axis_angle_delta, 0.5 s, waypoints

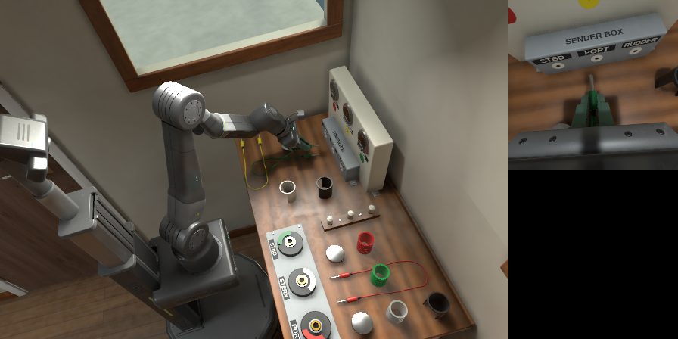R 545 216 944, 56 -9 -82, -15 -99 0, 12. Camera 296 -598 1940, 3 62 -79, 96 -25 -16

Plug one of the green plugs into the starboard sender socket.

position: 2.3 6.0 -2.8; rotation: 0.02 -0.08 1.00 6.4; gripper: 0.0
